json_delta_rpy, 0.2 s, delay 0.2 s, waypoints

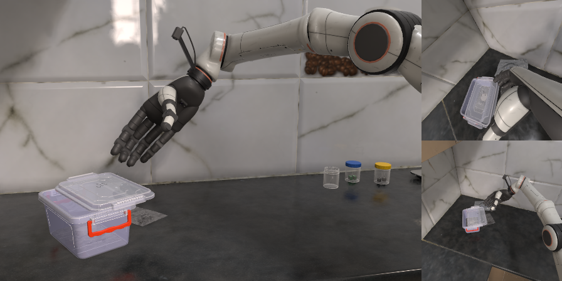R 621 540 192, -69 46 -56, 72 53 -45, 136, tips 21 -26 169, 30 159 171, 6 159 172, -18 160 167, -39 152 143. Camera -310 578 395, 96 -20 -22, -21 -98 0

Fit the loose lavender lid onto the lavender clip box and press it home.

{"arm": {"position": {"x": -9.9, "y": 11.2, "z": -2.4}, "rotation": {"roll": 1.1, "pitch": -18.3, "yaw": 17.1}, "thumb": {"thumb_x": 0.1, "thumb_y": -0.1, "thumb_z": 0.0}, "index": {"index_x": -0.1, "index_y": 0.3, "index_z": -0.2}, "middle": {"middle_x": 0.1, "middle_y": 0.0, "middle_z": -0.1}, "ring": {"ring_x": 0.1, "ring_y": -0.1, "ring_z": 0.1}, "little": {"little_x": -1.3, "little_y": 5.0, "little_z": -3.7}}}
